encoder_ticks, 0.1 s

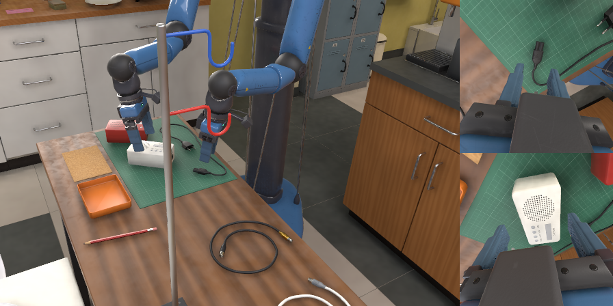R joints -14 26 71 12 -100 78, 557 -54 83, -9 19 -98, -89 -45 0, 94. L joints -6 8 96 9 -100 -63, 496 137 75, 5 -17 -98, -95 -32 0, 39. Torso joints 726. Base. Camera 1334 776 748, -70 -47 -54, -57 82 3
1894,2343,2860,2184,913,2939,94,1981,2141,3138,2154,914,1327,39,726,0,0,2048

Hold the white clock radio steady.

1898,2341,2838,2179,933,2936,94,1974,2141,3110,2152,942,1329,39,726,0,0,2048
